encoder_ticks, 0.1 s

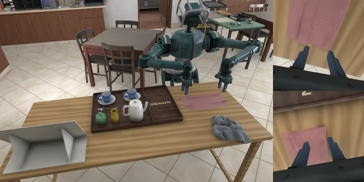R joints 88 41 -92 112 -92 87 -25, 414 -137 82, 0 1 -100, -99 -11 0, 45. L joints 99 40 -104 109 -86 80 -16, 430 148 81, 0 0 -100, -99 -11 0, 45. Torso joints 353. Base. Camera 1500 -610 863, -83 9 -56, 13 99 -4
3054,2511,1007,3319,1002,3042,1763,45,3174,2501,860,3284,1066,2955,1864,45,353,0,0,2048

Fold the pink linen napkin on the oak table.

3027,2510,994,3307,971,3016,1800,45,3148,2509,847,3302,1037,2930,1833,45,353,0,0,2048
